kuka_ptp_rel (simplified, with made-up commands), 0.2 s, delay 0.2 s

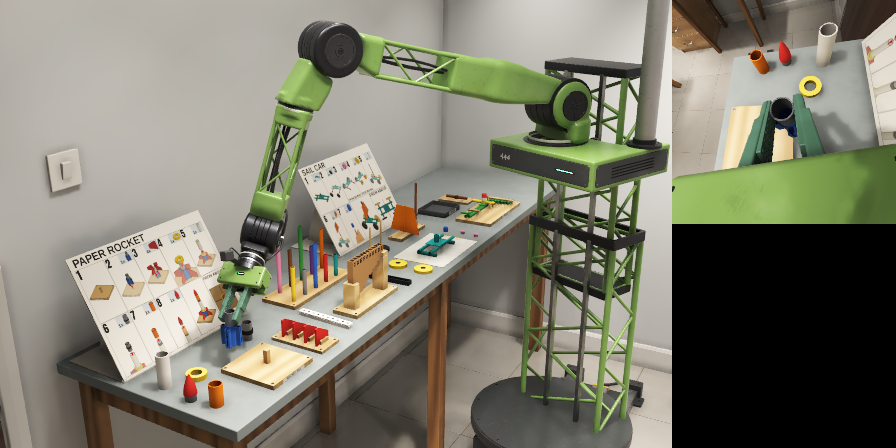R joints 11 71 91 121 40 21, 1058 -62 112, 65 43 -62, 55 -84 0, 24. Torso joints 878. Base. Camera 1743 1394 874, -53 -78 -32, -82 57 -3

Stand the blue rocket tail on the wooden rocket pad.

PTP_REL {A1 -2.96, A2 -1.60, A3 5.04, A4 13.76, A5 1.35, A6 -5.72}
GRIP(20.1)
